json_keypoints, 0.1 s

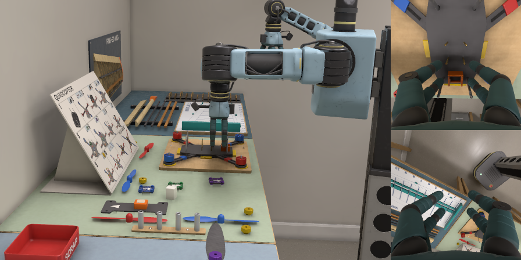R 326 -424 254, 0 0 -100, -70 71 0, 42, tips 19 -29 131, 19 29 131, -19 29 131, -19 -29 131. L 416 -6 55, 0 0 -100, 26 -96 0, 45, tips 19 30 131, 19 -31 131, -19 -31 131, -19 31 131. Base. Camera 9 1534 509, 29 -92 -26, -95 -31 2
{"right": {"points": [325.3, -423.7, 374.0, 347.4, -445.7, 254.1, 303.9, -401.6, 254.0], "thumb": [18.6, -29.2, 130.6], "index": [18.6, 29.0, 131.4], "middle": [-18.6, 29.0, 131.4], "ring": [-18.6, -28.9, 131.4]}, "left": {"points": [416.8, -6.3, 174.7, 425.0, -37.5, 54.6, 407.8, 25.4, 54.7], "thumb": [18.5, 30.4, 131.2], "index": [18.6, -31.0, 131.1], "middle": [-18.6, -31.0, 130.8], "ring": [-18.6, 30.7, 131.3]}, "base": [0.0, 0.0, 0.000]}

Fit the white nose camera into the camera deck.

{"right": {"points": [325.3, -423.7, 374.0, 347.3, -445.7, 254.1, 303.8, -401.6, 254.0], "thumb": [18.6, -29.9, 131.2], "index": [18.6, 29.3, 131.4], "middle": [-18.6, 29.3, 131.4], "ring": [-18.6, -29.3, 131.4]}, "left": {"points": [417.5, 5.8, 196.6, 424.9, -21.5, 76.5, 409.1, 33.6, 76.7], "thumb": [18.5, 25.6, 130.6], "index": [18.6, -24.2, 130.0], "middle": [-18.6, -24.3, 130.3], "ring": [-18.6, 23.8, 130.2]}, "base": [0.2, 0.1, 0.000]}
